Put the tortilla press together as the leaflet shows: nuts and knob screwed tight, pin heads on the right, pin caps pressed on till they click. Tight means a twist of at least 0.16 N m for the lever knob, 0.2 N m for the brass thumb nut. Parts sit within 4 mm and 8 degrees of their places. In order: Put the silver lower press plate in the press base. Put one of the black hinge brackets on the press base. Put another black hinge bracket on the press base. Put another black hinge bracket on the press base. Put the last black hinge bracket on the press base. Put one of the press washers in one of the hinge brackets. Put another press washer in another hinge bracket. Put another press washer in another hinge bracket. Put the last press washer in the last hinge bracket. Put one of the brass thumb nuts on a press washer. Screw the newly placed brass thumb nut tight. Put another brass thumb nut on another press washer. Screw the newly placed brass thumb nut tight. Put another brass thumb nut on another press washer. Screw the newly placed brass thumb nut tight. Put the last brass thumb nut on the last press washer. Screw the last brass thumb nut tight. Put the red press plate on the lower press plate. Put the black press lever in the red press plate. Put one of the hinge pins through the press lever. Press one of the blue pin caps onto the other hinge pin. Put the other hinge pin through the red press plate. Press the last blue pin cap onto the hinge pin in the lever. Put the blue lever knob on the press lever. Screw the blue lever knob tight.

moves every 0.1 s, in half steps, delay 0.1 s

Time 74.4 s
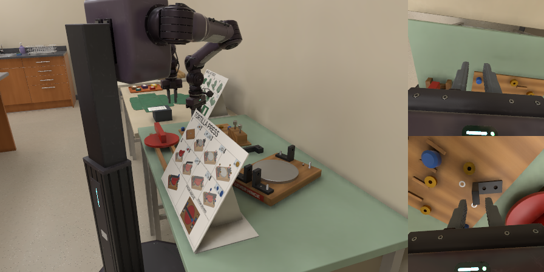C521 R487618609500600500447500415032e520511554 L452604659500600500594500534025e389496648

R498540496
R498528496
R500514497
hold
hold
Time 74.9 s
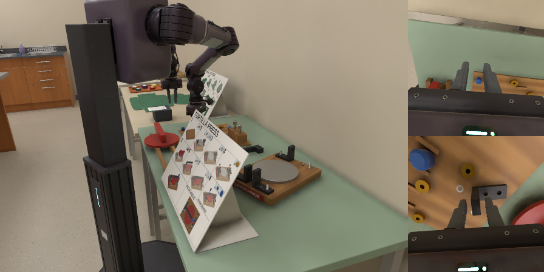C521 R487625608500600500447500415032e518515554 L452604659500600500594500534025e389496648

R501498496500500500468
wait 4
R500498497
hold
hold
R500480497
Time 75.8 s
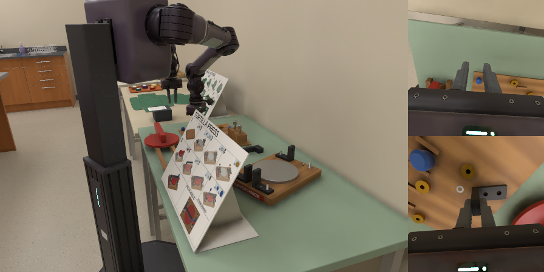C521 R487625608500600500447500415014e518515554 L452604659500600500594500534025e389496648

R500458497
R500426497
R500400497500498500500e518442498
R505390491499492501500e522430490
R512394484499486501500e526434483
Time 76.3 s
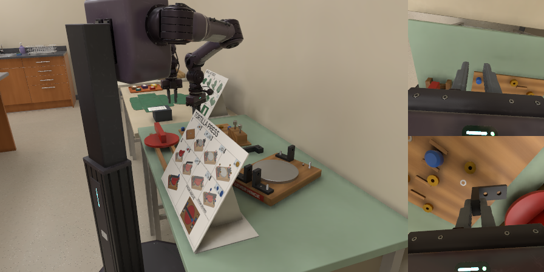C521 R487607608500600500448501415014e524502552 L452604659500600500594500534025e389496648

R535412461500480500500e543444461
R559436438500474500500e556450440
R578460422499470501500e564462423
R585480415499470501500e558472418
R586492411500470500500e553474408
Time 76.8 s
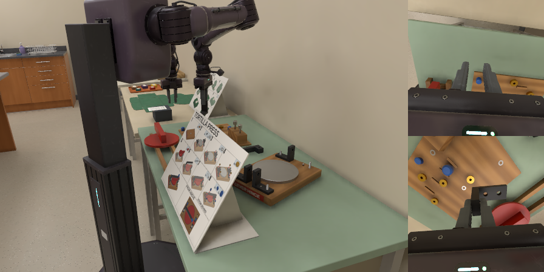C521 R502589595500600500469500405014e540490534 L452604659500600500594500534025e389496648

R585496412500470500500
R583498414500470500500
R585498412500470500500
R585500412500470500500e519486407
R585500412499470499500
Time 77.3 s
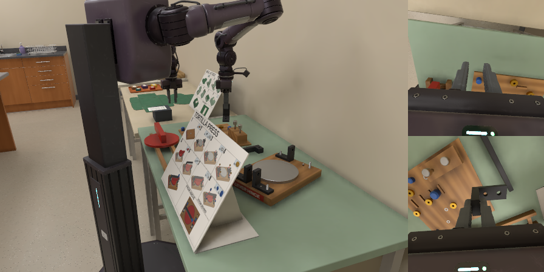C521 R526589572500600501497501400014e550485506 L452604659500600500594500534025e389497648

R586498414500470500500
R586498413500468500500e503514398
R586498413500468500500
R585500412499470499500
R583498414500470497500e486522420
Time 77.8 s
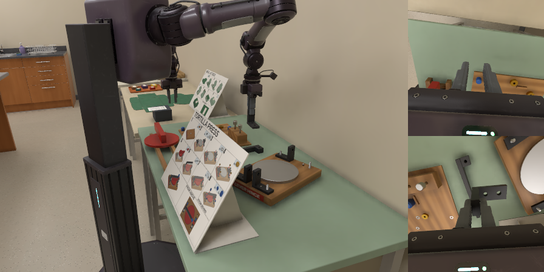C521 R551589549499600501526501404014e550487479 L452604659500600500594500534025e389496648

R585498415501470499500
R585498412500470500500
R583500414499468499500
R582512418499470499500
R577530424500474500500
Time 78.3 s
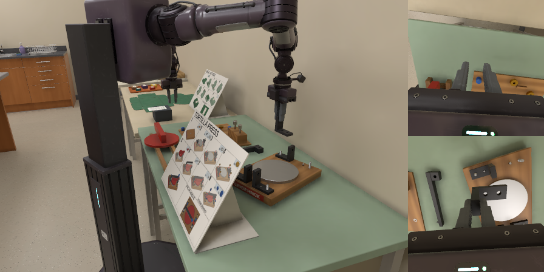C521 R575589525500600501553501415014e546492462 L452604659500600500594500534025e389496648

R558556439500480500500e503530500
R538574458500486497500
R517568478500492497500
R504544496e508522518
R496520502
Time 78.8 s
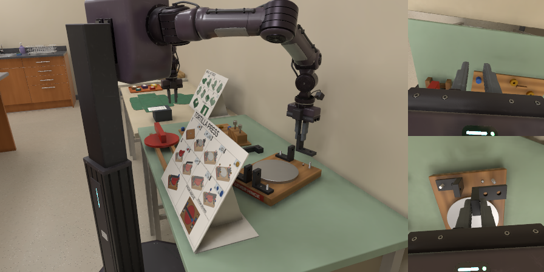C521 R587604513500600500564501423014e546498463 L453604659500600500594500534025e389496648

R494504500
hold
hold
hold
hold
hold
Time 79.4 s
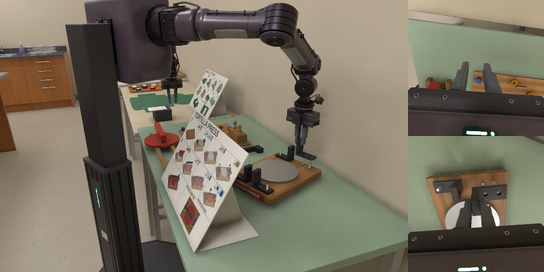C521 R587607514500600501564500423014e546500463 L452604659500600500594500534025e389497648

R496496502
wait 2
R497498500
hold
R499500501
R500504503
R502506504
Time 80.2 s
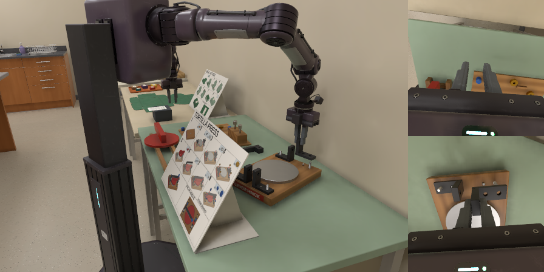C521 R587607514500600501564500423014e547500464 L452604659500600500594500534025e389497648

R502506504
R503506503
R501506501
R499508501
R499508501
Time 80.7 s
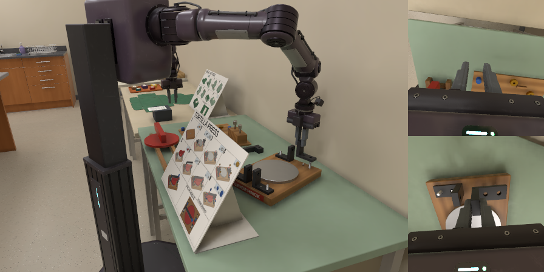C521 R588610515500600501564500423014e548501466 L452604659500600500594500534025e389497648

R499508501
R497508500
R497508500
R497510500500500500500
R497510500
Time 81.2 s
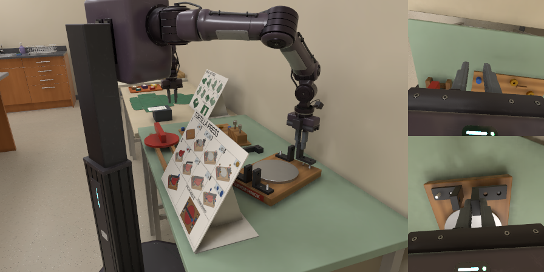C521 R589613516500600500564500423014e548501468 L452604659500600500594500534025e389497648

R497508500
R497506500
R497508500
R497510500
R497508500
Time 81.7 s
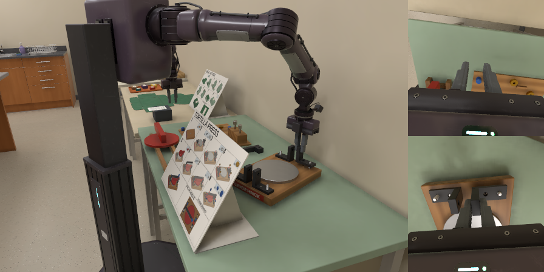C521 R589616516500600500564500423014e549503470 L452604659500600500594500534025e389497648

R497508500
R497508500
R497506500
hold
hold
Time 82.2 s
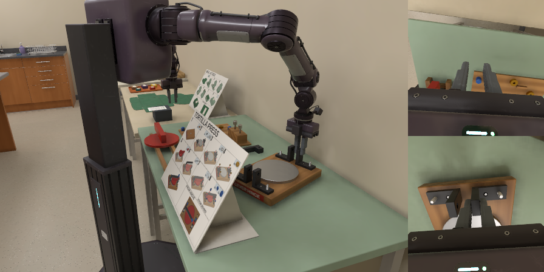C521 R588618516500600500564500423014e549504470 L452604659500600500594500534025e389497648

hold
R499498499
hold
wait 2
R497500500500500500511
hold
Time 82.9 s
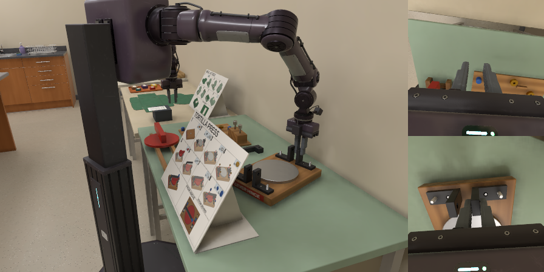C521 R589618516500600500564500423014e549504470 L452604659500600500594500534025e389497648

hold
hold
hold
R499498499
hold
hold
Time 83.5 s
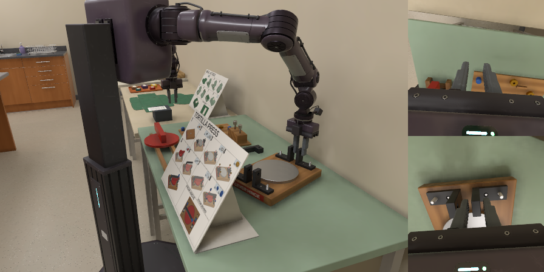C521 R589619516500600500564500423025e549504471 L452604659500600500594500534025e389497648

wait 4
R497498497
hold
hold
R497482500
R497468500
R494460500
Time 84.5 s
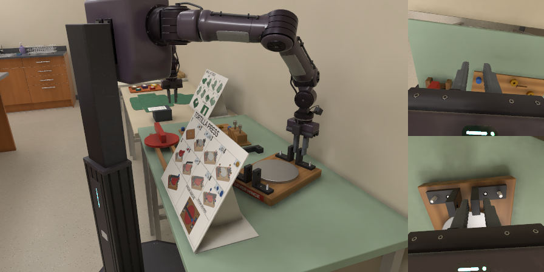C521 R589616516500600500564500423025e548502469 L452604659500600500594500534025e389497648

R488462505500498500500
R467472521500496500500
R444488538500492500500
R422498554500484500500
R408502563500478500500
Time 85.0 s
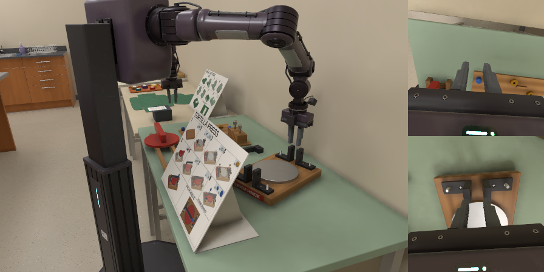C521 R582610520500600500566500425025e548501466 L452604659500600500594500534025e389497648

R403502569500474500500e515500540
R401504567500472500500e517498550
R401504567500472500500
R403504566500472500500
R403504566501470501500
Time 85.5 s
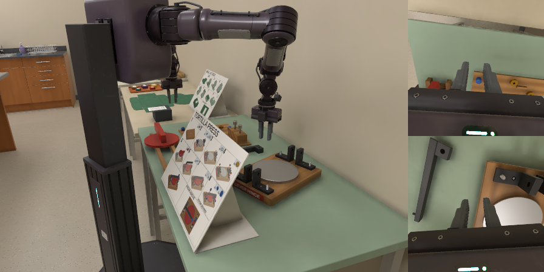C521 R553611540501600500584499446025e551502479 L452604659500600500594500534025e389496648

R403504566501470501500
R403504566500472500500e507512590
R403504566500472500500e502508599
R404502567500472500500
R403504566500472500500
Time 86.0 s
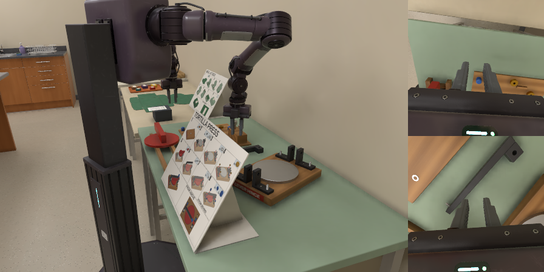C521 R526613558500600500596500471025e552505503 L452604659500600500594500534025e389497648

R404506564500472500500
R408508563501474501500
R421524552501480501500
R441540538500486500500
R468546520
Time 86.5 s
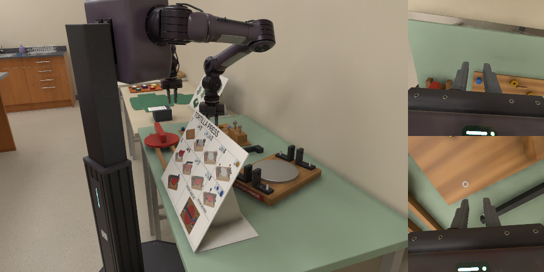C521 R502617574500600500600500494025e543512527 L452604659500600500594500534025e389497648

R489538506501498501500
R499520499
R500506494
hold
hold
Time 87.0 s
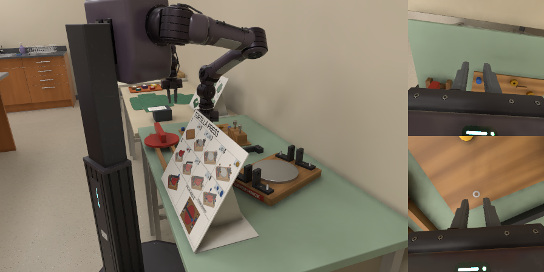C521 R499624576500600500600500496025e541516529 L452604659500600500594500534025e389497648

hold
hold
R503498497
hold
hold
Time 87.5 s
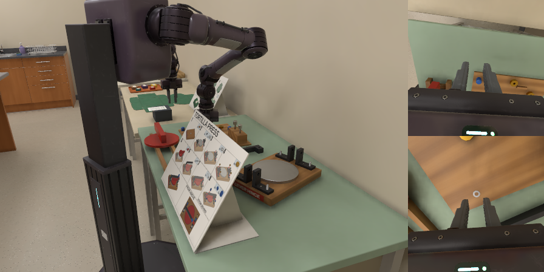C521 R499624576500600500600500496025e541516529 L452604659500600500594500534025e389497648

hold
R500512497
R500526494
R498538493
R498542496
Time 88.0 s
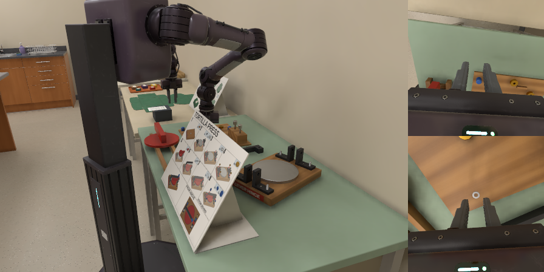C521 R499628576500600500600500496025e540519529 L452604659500600500594500534025e389497648

R500536497e488516511
R500528497
R500518497
R498512496
hold
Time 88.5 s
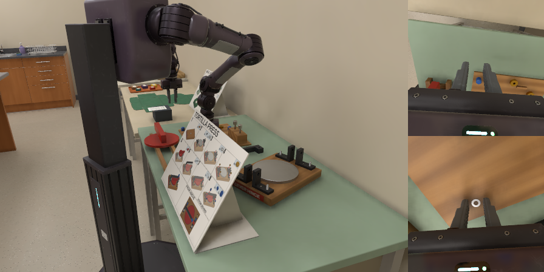C521 R499636576500600500600500496025e538522530 L452604659500600500594500534025e389496648

R500502497
hold
R500502497500500500495
hold
hold
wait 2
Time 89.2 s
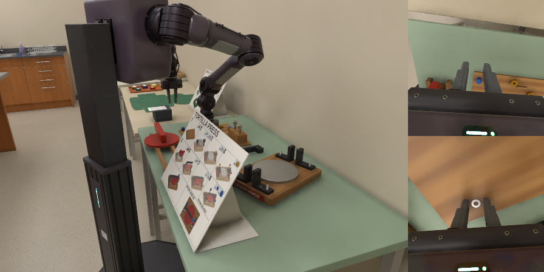C521 R499636576500600500600500496020e538522530 L452604659500600500594500534025e389496648

R498502496500500500495
hold
R500502497500500500495
hold
hold
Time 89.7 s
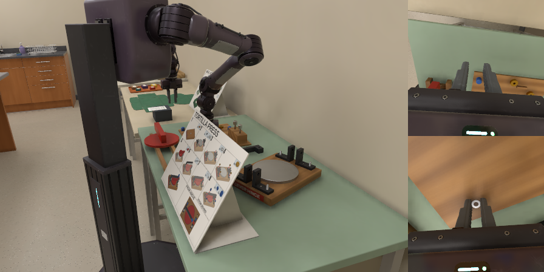C521 R499636576500600500600500496014e538522530 L452604659500600500594500534025e389496648

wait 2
R500486497
R500466497
R501450499
R504446496
R519458485500504500500
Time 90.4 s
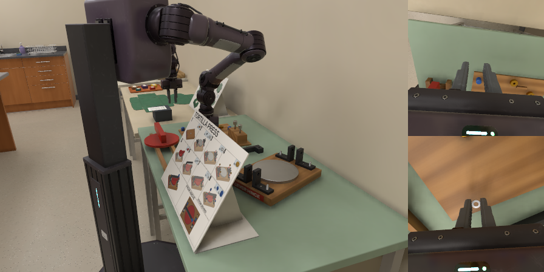C521 R499627576500600500600500496014e541517529 L452604659500600500594500534025e389496648

R540474471500510500500
R567486456500520500500
R589490443500532500500
R597492437499540501500
R600492437500542500500e523476415
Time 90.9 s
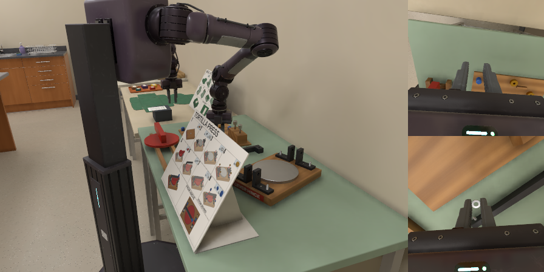C521 R519623564500600500596500472014e549512510 L452604659500600500594500534025e389496648

R599492438500542500500
R597494437500542500500
R600492437500544500500
R600492437499544499500
R597492437499542499500
